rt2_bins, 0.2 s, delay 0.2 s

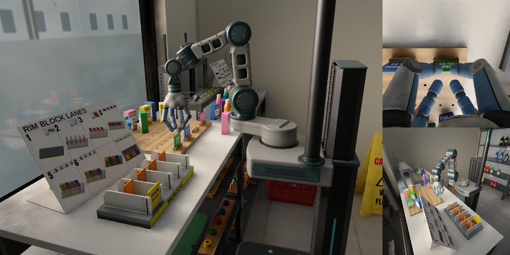R 489 46 988, 0 0 -100, 72 69 0, 26, tips 0 -23 157, 23 0 157, 0 23 158, -23 0 158. Base. Camera 5 1202 1395, 32 -89 -31, -94 -33 -4

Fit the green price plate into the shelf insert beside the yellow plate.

0 128 128 118 128 128 128 214 128 128 128 128 128 128 128 128 128 128 128 128 128 128 128
